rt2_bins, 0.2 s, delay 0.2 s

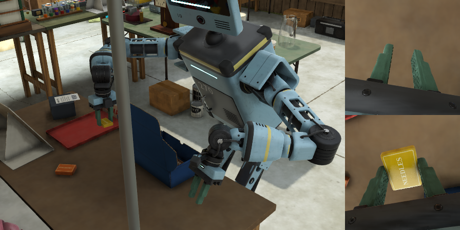R 524 -204 124, 5 2 -100, -100 -7 -5, 44. L 494 393 115, 42 0 -91, 0 -100 0, 28. Base. Camera 1093 1191 956, -48 -74 -48, -83 55 -2

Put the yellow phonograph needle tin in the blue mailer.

0 103 171 135 122 124 189 179 128 128 128 128 128 128 189 128 128 128
